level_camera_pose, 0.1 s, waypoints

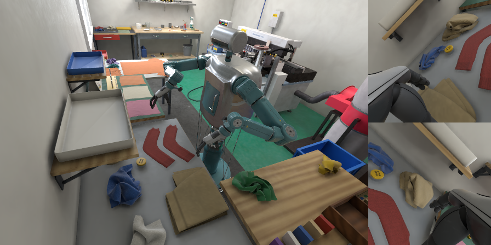R -109 618 1009, 0 100 0, -94 0 -33, 96, tips 15 -12 123, 21 106 124, 4 106 125. L 177 664 656, 0 100 0, 94 0 33, 96, tips 15 12 123, 21 -106 124, 4 -106 125. Base. Camera 860, 4 59 80, 100 -7 0
R473655502500600500406500467096t500500500i500500500m500500500 L544666414500600500594500533096t500500500i500500500m500500500 B500500500

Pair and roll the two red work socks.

B509552512
